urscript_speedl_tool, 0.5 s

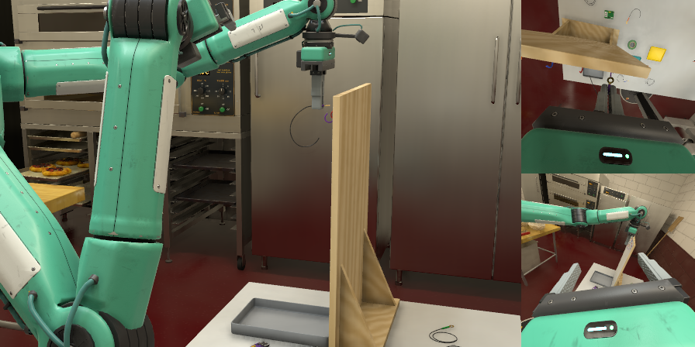R -99 8 961, 13 14 98, 91 -42 -6, 110. L 123 147 1415, 0 100 1, -33 1 -94, 4. Camera 725, 0 21 98, 100 1 0

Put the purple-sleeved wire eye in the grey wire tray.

speedl(in_tool([0.001, -0.001, 0.001, 0.00, 0.00, 0.00]), a=5) # right
rq_move(0) # right
speedl(in_tool([-0.093, -0.023, 0.032, 0.03, 0.46, -0.04]), a=5) # left
rq_move(243) # left
